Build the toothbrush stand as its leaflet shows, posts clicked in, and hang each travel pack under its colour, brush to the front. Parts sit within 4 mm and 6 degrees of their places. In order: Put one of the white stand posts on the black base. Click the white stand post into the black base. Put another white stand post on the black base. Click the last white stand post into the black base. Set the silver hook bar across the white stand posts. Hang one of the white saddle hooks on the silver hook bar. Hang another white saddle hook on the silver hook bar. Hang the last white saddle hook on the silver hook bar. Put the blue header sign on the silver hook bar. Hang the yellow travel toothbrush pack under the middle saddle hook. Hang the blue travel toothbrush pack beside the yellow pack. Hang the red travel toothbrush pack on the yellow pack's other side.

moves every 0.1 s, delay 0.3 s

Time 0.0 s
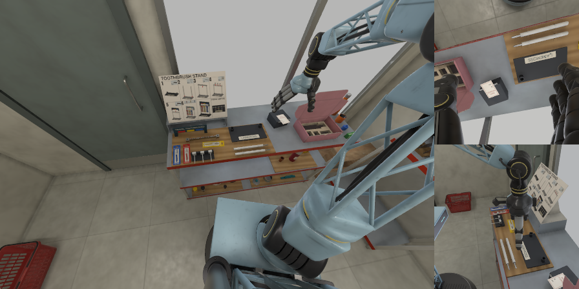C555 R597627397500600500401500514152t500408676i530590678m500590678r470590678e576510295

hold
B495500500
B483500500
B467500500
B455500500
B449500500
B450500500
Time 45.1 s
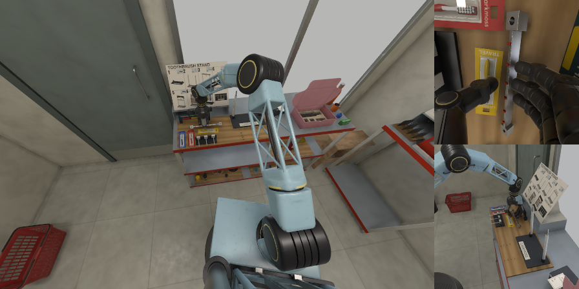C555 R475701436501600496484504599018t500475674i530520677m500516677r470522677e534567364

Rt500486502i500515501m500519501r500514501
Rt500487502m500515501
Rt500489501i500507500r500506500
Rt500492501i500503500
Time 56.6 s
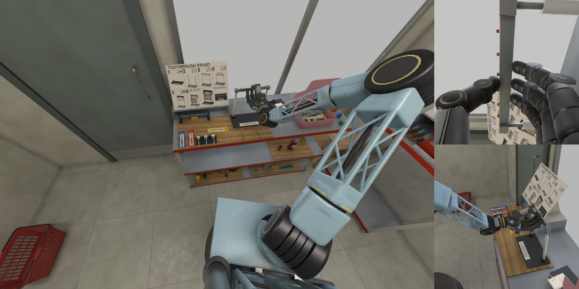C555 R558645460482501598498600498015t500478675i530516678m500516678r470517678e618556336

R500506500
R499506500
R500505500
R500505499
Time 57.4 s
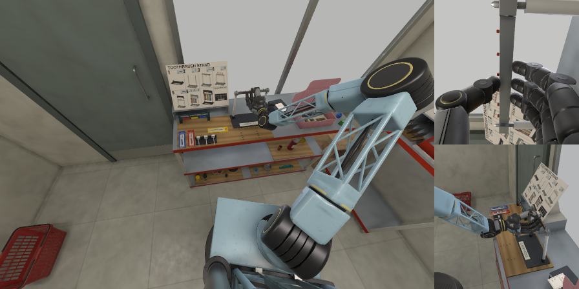C555 R558650460482501598498600498015t500478675i530516678m500516678r470517678e621561338

R500503500
hold
hold
R499501500t500509497i500495498m500496498r500496499
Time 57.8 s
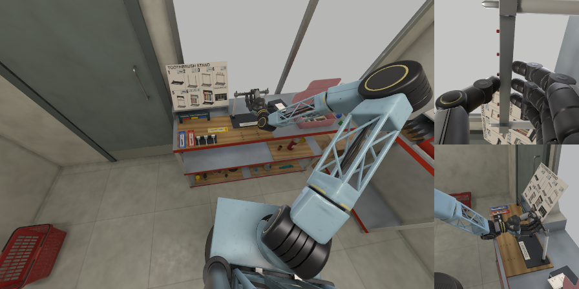C555 R558653460482501598498600498015t500478675i530516678m500516678r470517678e621563339

Rt500499502i500510504m500510504r500516505
Rt500468508i500558505m500537507r500553505
Rt500443505i500588492m500556505r500582494
Rt500441500i500590477m500555499r500588476
Rt500456494i500559473m500541493r500552480
Rt500474493m500524494
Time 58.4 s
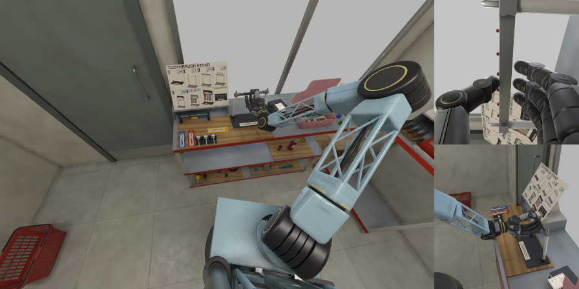C555 R558653460482501598498600498032t500472678i530531684m500528682r470534684e622563340

Rt500490496i500511491m500512496r500512490
Rt500493497r500510492
R501500496
R503500487
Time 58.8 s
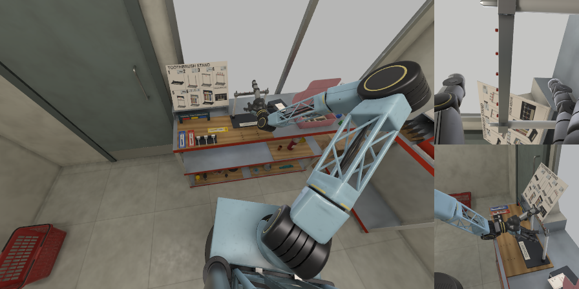C555 R558653460482501598498600498148t500414679i530620661m500586680r470614665e621563340

R503499477499500500500t500501499m500498499r500501499
R501500470496499499500t500505500m500494500e501481484
R496503467492497499500t500509500m500491500e495474481
R488507470487496498500t500510500m500490500e496474479
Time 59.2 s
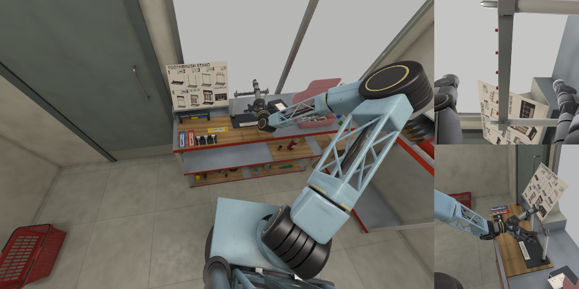C555 R559653456482502598498600498152t500408676i530624657m500590678r470625657e623561337

R480510475483496498500t500510500m500490500e498478481
R474513479481496498500t500509499m500490499e488476486
R471514481481495498500t500507499m500490499e475472491
R468514482481495498500t500506500m500489500
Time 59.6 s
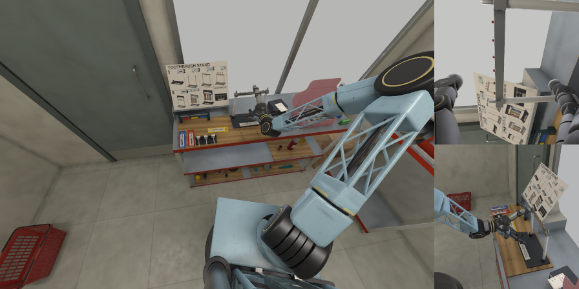C555 R555656443479517596501599483138t500418676i530624657m500579679r470625657e622551329

R469515484481496498500t500506500m500489500
R469516484481497499500t500507500m500489500e471481499
R468516484481497499500t500508500m500489500
R468516484480497500500t500509500m500489500
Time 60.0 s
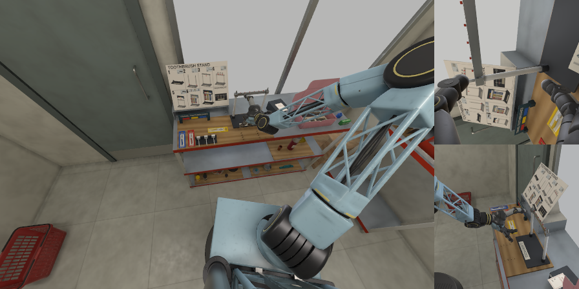C555 R544662435474539588505592460119t500426676i530624657m500568678r470625657e613543327

R467515484480497500500t500509499m500488500
R468515484481497500500t500509500m500488500
R470514485482498500500t500509500m500488500
R472513486483498500500t500509500m500488500
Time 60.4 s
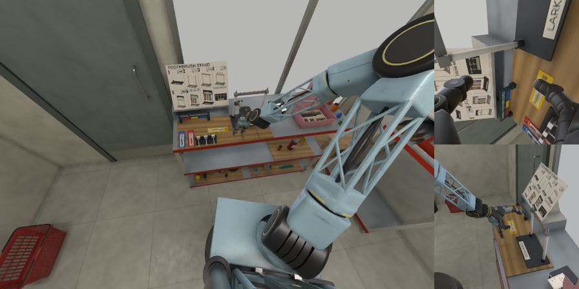C555 R530670428471562572508577437098t500434676i530624657m500554678r470625657e600535328

R473512487483498501500t500509500m500488500
R475511488484498501500t500509500m500488500
R476510488485498501500t500510500m500488500
R476509489485498500500t500511500m500489500
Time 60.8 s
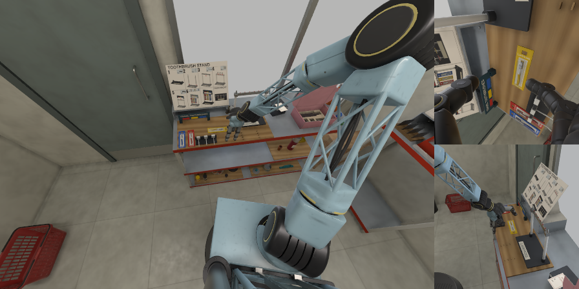C555 R517677420468579552510558419074t500443676i530624657m500540678r470625657e582530330

R475509489484498500500t500512500m500495500
R473510489482498501500t500512500m500495500
R474511490481498501500t500512500
R476512492480497501500t500512500e465517519
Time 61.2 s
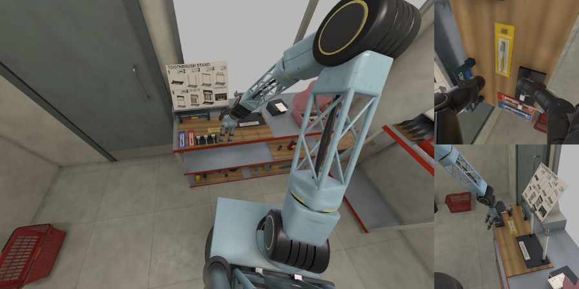C555 R506682414465588532511537408049t500454676i530624657m500526678r470625657e564529333

R481514494483497500500t500513500e466519519
R488515498487497500500t500502499i500499501m500495499r500499501e471518517
R495510499492498500500t500501500i500501500m500499500r500499500
R499504500t500502500r500499500
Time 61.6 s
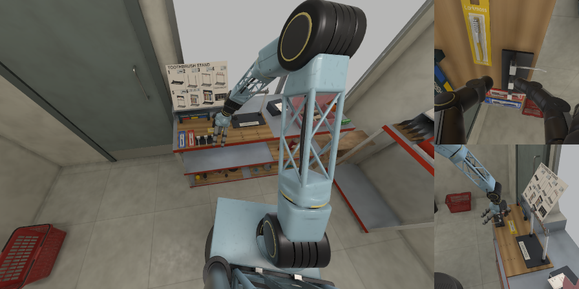C555 R493687409463593501514507401029t500469676i530624657m500522678r470625657e545535341

Rt500503499i500499500m500498499
Rt500501500i500499500m500501500r500501499
R500501500t500503500i500501499
R501505499t500503499i500503497m500497499r500501500
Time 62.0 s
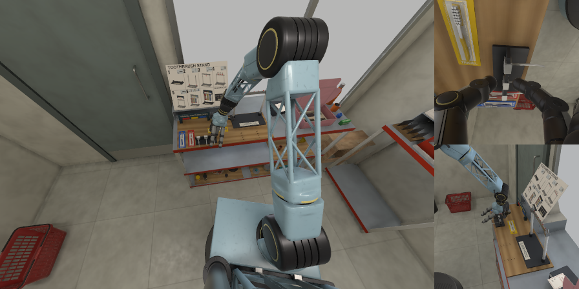C555 R491691408463593491517497401023t500473676i530625657m500520678r470623657e541539344

R503511499t500506498i500501499m500491497r500498502
R503515499t500501500i500504496m500502500r500500501
R501514500t500500501
R500509500i500505496m500506502
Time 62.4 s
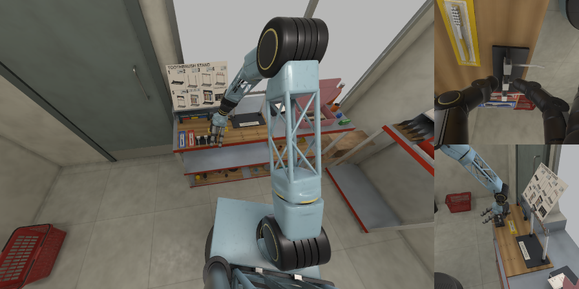C555 R492693408463593492517498401019t500476675i530620661m500518677r470625656e541540345

Ri500505496
Ri500505496
hold
Rt500504500m500497500
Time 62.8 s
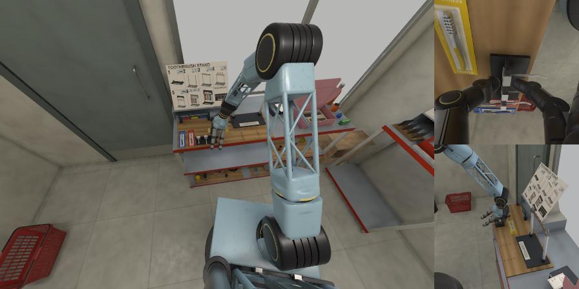C555 R492698408463593491517497401020t500477676i530620661m500520677r470625657e541542347

Rt500505500m500496500
Rt500505500m500496500
Rt500505500m500496500
Rt500505500m500496500
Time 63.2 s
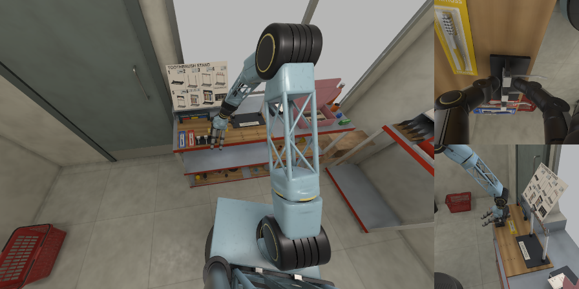C555 R492698408463593492516498401018t500478676i530625657m500520678r470625657e541542347

Rt500501500m500496500
Rt500502499m500498499
Rt500508497i500496503m500488495r500497503
Rt500515493i500493506m500479490r500493506
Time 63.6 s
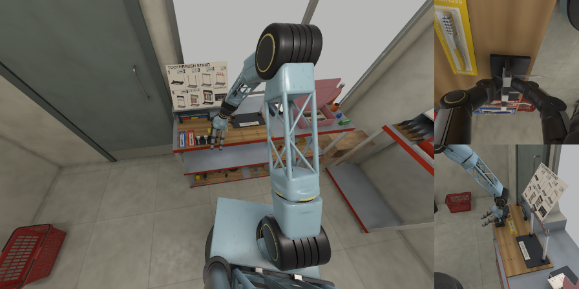C555 R492698408463593492516498401010t500483676i530625657m500516678r470625657e541542347

Rt500517492i500493506m500475488r500493506
Ri500492506r500492506
Rt500516493i500492506r500492506
Ri500492506r500492506
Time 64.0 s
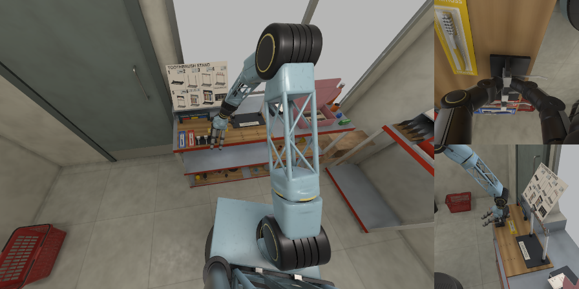C555 R492698408463593492516498401007t500484675i530620661m500514677r470621661e541542347

Ri500492505r500492505
Ri500492505r500492505
Ri500492505r500493504
Ri500492505r500492504
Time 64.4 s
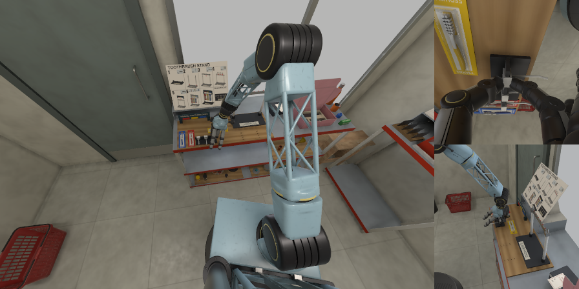C555 R492698408463593492517498401007t500484675i530610669m500514677r470610669e541542347

hold
Rr500494503
R500495499i500499500r500494503
R500490499
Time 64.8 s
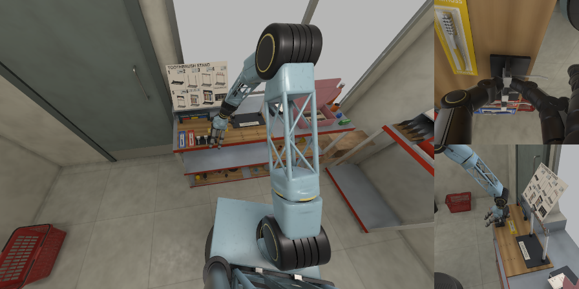C555 R492698408463593492517498401007t500484675i530601674m500514677r470602673e541542347

R500488500
R501488500i500497501
R501485501
R502480502
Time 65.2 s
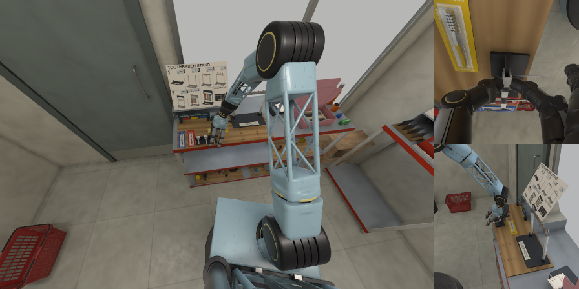C555 R492695408463593492516498401007t500484675i530599675m500514677r470596676e541541346

R509473509i500497501
R516467517500499500500
R523464522499498500500
R527464524499498500500
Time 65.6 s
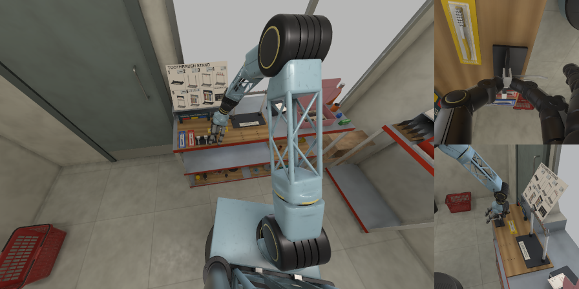C555 R493688409463593492516498401007t500484675i530596676m500514677r470595676e541537342

R531465525
R532466524499499501500
R533467524
R533468524499499500500
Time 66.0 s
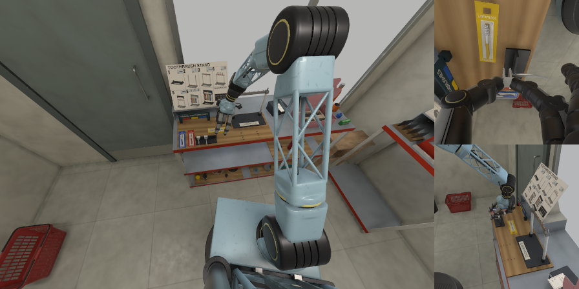C555 R505670420464593490519497402007t500484675i530594676m500514677r470595676e546533338

R532468524e515503503
R531468525
R531469528
R529470530
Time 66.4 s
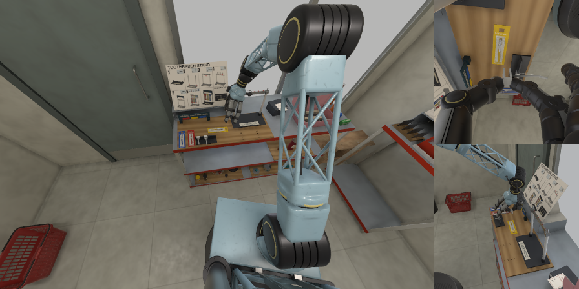C555 R518657429463592489520496402007t500484675i530594676m500514677r470595676e550533338

R528473533
R527476536
R523484538500501500500
R518492538
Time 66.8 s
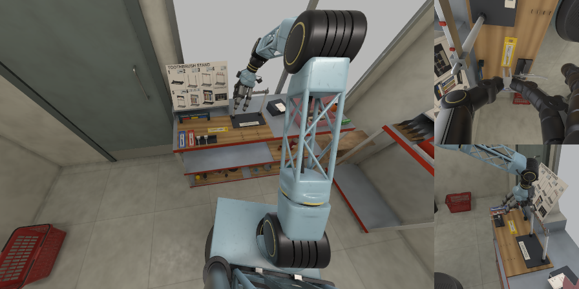C555 R531643442463592489520496402007t500484675i530594676m500514677r470595676e555535341

R511503528501501500500
R506511516
R502509506
hold
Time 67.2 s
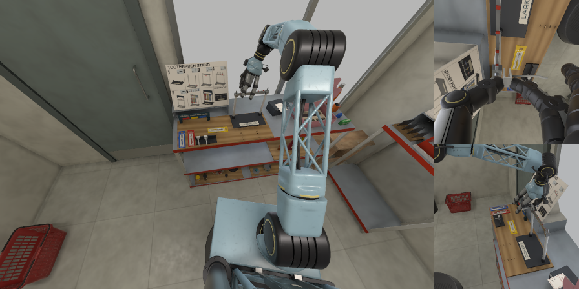C555 R541637457464592489519495402007t500484675i530594676m500514677r470595676e559546351

R499501500
hold
hold
hold
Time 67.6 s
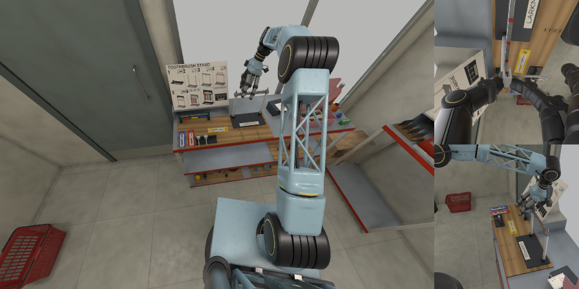C555 R542640460463593490518496402007t500484675i530594676m500514677r470595676e560551355

R501504501500501497500
R502508502499501494500
R501511501500500493500
R500511501501500493500
R500511499501500493500
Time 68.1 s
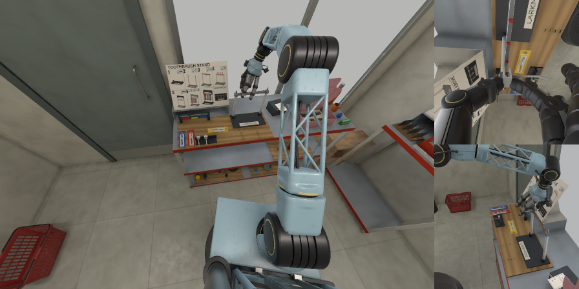C555 R542641460465593490518496402007t500484675i530594676m500514677r470595676e559551355

R499513500501500494500
R497509500
R496503499500500501500
R498500499499500506500
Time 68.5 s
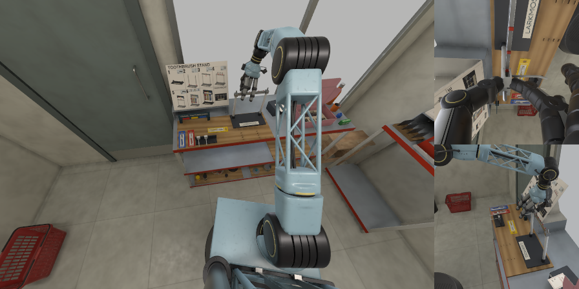C555 R542646461474596490517494402007t500484675i530594676m500514677r470595676e554551356

R502502499498500510500
R503502499499500510500
R503501499499500507500
hold
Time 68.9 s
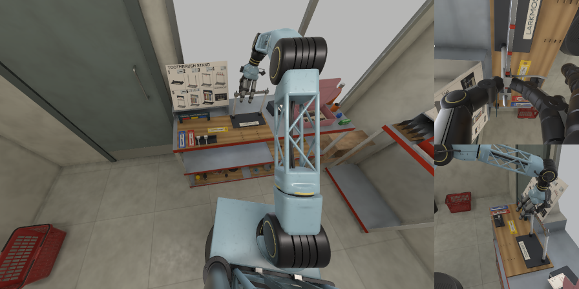C555 R541648461471595490517494402007t500484675i530594676m500514677r470595676e557553357

R501501500
hold
hold
Rt500508497m500487495
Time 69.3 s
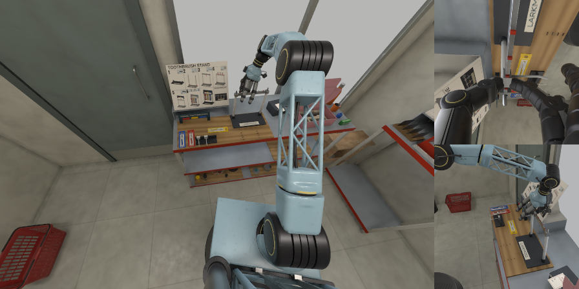C555 R542649460464592488518495402007t500484675i530594676m500514677r470595676e559554357

Rt500499500m500499500
Rm500501500
hold
Rt500500499m500501500
R500500500t500499500
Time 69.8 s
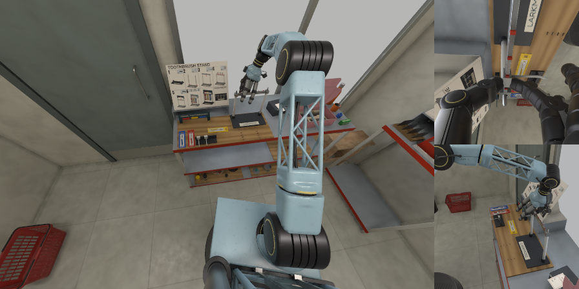C555 R542649460464592488518495402009t500483676i530594676m500515678r470595676e560554357

Rt500495500i500502499m500505500r500502499
Rt500494500i500515492m500506500r500515492
Ri500520489r500520488
Ri500517490r500520487
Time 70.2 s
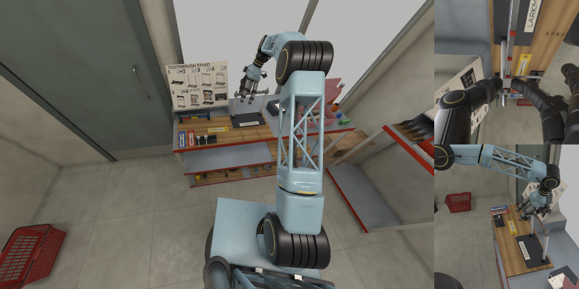C555 R542649460464592488518495402012t500481675i530594676m500516678r470595676e560554357

R500493499t500500501i500514490m500500501r500516489
R499481499t500501500i500512491m500499500r500511492
R494473495m500499500r500507494
R486473488501499501500i500506495
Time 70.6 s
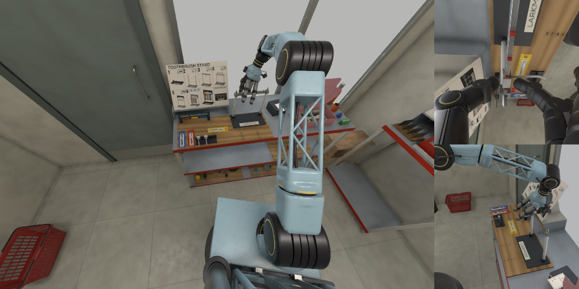C555 R542649460464592488518495402022t500476675i530612667m500522678r470613666e560554357

R477481480i500502498
R470493472501500501500
R465506468501500501500r500503497e491473476
R464515467r500503497
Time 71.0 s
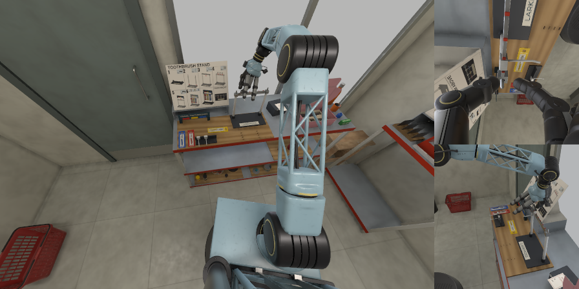C555 R539639458463592489518495402021t500477676i530623658m500521678r470622660e558549353

R465522469500500501500r500503497
R466528470500500501500r500503497
R468531471r500503497
R469532472r500503497
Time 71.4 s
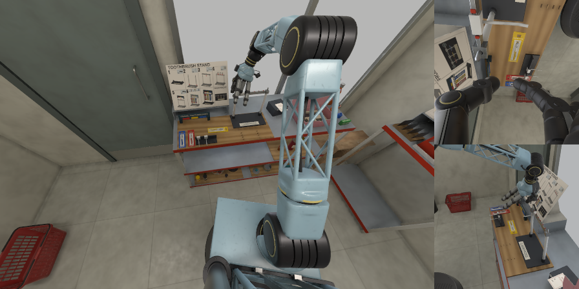C555 R524641445462592490518497402021t500477676i530624657m500521678r470619662e554537343

R470534473501500500500
R470536474r500505496
R471536474
R470536474499501499500
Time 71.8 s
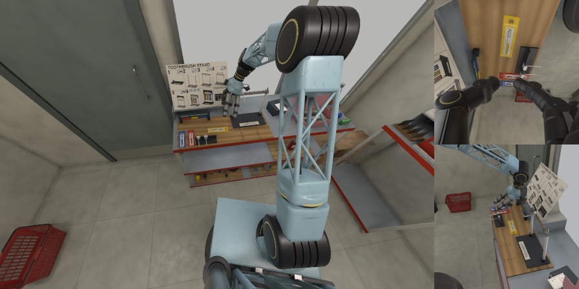C555 R510654432461592491518498402021t500477676i530624657m500521678r470616664e549533339

R470535474r500505496
R469535474500501499500r500504496
R470534475500501498500
R471532477500501498500r500504496e474507503
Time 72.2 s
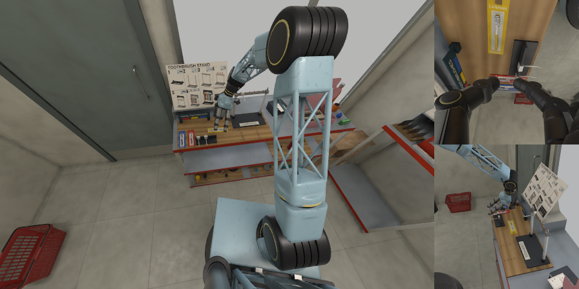C555 R497670420461592491518498402021t500477676i530624657m500521678r470620661e543534339

R477528481500501499500e474508502
R487522489e478508502
R496514495e485506502
R498506498e493503501
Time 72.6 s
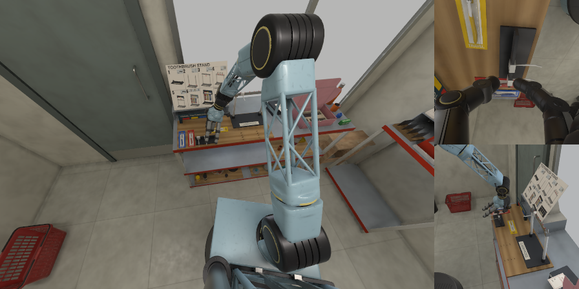C555 R483686410463593491516497401021t500477676i530624657m500521678r470620661e534537341

Re499501500
hold
hold
R499506500
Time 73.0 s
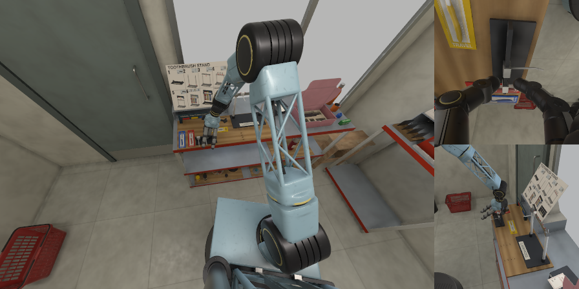C555 R480692406463593491516497401021t500477676i530624657m500521678r470621660e528540341

R498512499500500499500
R499514499r500505496
R500511500
R501506500r500503497
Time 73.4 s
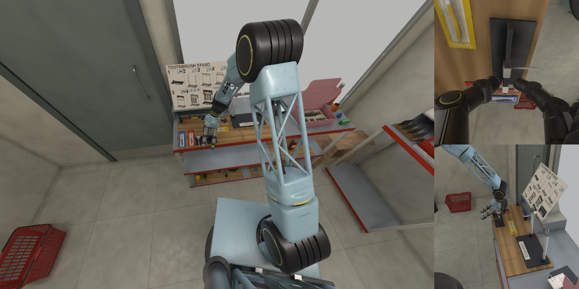C555 R479694406464593491516497401021t500477676i530624657m500521678r470621660e527541343

R500502500
hold
Rt500501500m500498500
Rt500504500m500495500
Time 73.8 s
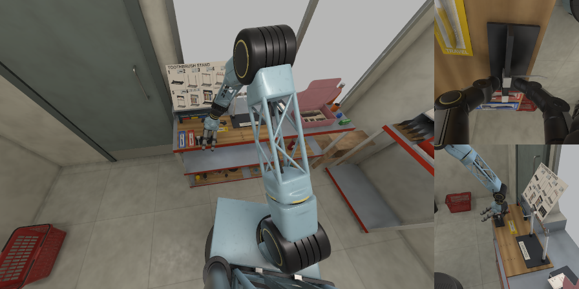C555 R479698406464593491516497401021t500477676i530624657m500521678r470625657e526543344

hold
Rt500504500m500495500
Rt500504500m500495500
Rt500504500m500495500
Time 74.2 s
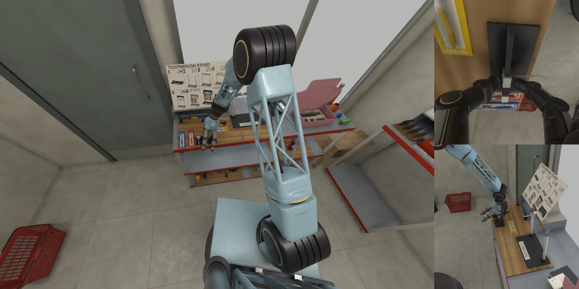C555 R479698406464593491516497401018t500478675i530624657m500519678r470625657e526543344

Rt500499500m500499499
Rt500505498i500497502m500490496r500497503
Rt500511495i500493506m500481491r500493506
Rt500517493i500492506m500475488r500493506
